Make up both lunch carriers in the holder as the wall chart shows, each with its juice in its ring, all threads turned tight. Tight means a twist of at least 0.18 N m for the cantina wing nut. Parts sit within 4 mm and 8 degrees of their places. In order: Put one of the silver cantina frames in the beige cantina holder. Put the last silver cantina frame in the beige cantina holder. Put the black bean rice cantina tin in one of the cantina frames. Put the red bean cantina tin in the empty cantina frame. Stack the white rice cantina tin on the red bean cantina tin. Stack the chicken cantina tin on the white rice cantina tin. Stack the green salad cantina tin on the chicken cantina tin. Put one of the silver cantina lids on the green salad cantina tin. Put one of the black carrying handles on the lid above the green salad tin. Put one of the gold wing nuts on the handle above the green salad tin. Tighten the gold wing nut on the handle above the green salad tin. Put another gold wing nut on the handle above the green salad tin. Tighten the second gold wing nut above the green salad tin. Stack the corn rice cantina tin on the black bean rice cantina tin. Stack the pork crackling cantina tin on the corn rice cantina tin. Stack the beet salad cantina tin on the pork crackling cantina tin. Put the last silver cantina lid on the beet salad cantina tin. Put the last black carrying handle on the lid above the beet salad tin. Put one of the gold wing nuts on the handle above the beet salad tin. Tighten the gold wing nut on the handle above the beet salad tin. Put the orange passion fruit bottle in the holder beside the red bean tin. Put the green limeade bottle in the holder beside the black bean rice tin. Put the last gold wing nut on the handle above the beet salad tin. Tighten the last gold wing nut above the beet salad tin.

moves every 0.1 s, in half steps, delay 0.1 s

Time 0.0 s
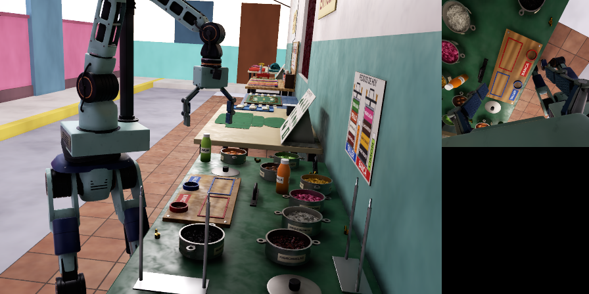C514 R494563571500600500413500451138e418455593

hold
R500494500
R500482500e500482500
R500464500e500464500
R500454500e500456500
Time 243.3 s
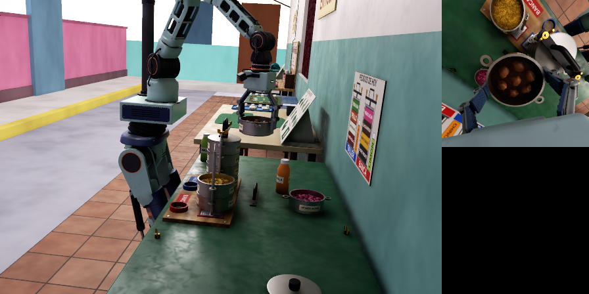C514 R532564597500600500422500563121e474451646

R431480420500504500500
R428488423500504500500
R423494424500506500500
R424500429
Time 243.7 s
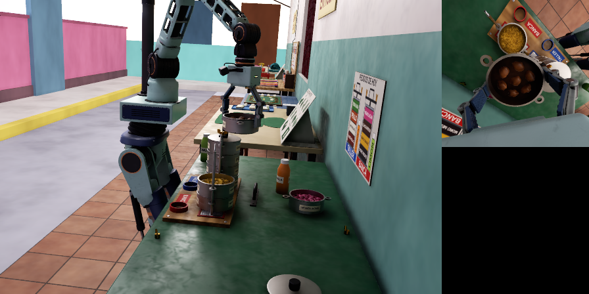C514 R516561580500600501424500566121e468451641

R430502440498504501500
R442502451498504501500
R461502466
R476502480500502500500
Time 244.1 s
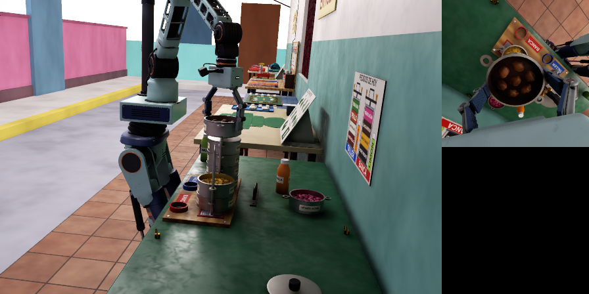C514 R503562569500600500426500567121e464453636

R490498491
hold
hold
R500498500
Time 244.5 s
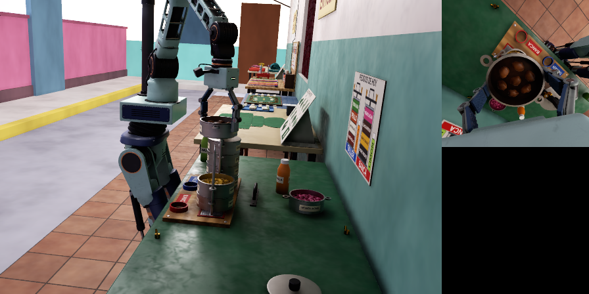C514 R502562568500600500426500568121e464453636

hold
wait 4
R500510502
R499526504
R500542502e502512482
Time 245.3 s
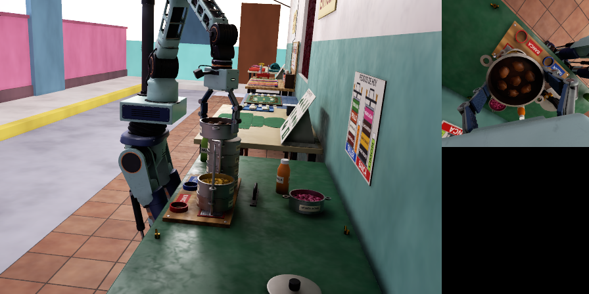C514 R502565568500600500426500568121e464454635

R500550500e503516478
R500548500
R501540502
R500530502
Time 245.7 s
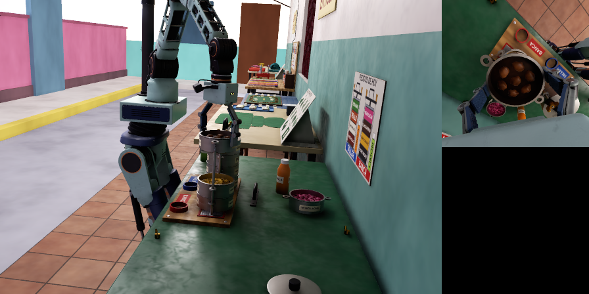C514 R502576568500600501426500568121e466457631

R498522500
R500510500
hold
R500496502
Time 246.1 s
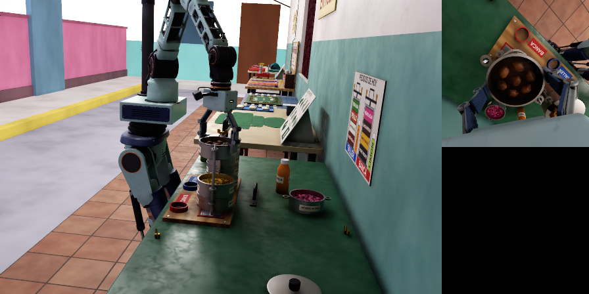C514 R502579568500600500426500568121e466458629

hold
hold
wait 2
R500498498
R500500498
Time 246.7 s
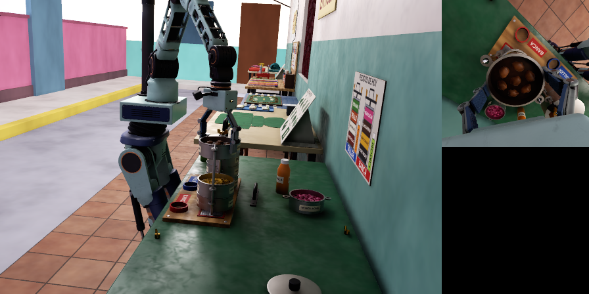C514 R502579568500600500426500568121e466458629

R498504500
R498508500
R500510500
R500510500
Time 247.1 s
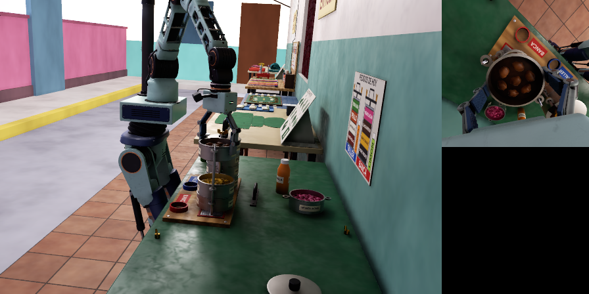C514 R502581568500600500426500568121e467459628

R500506500
hold
hold
hold
R500518502
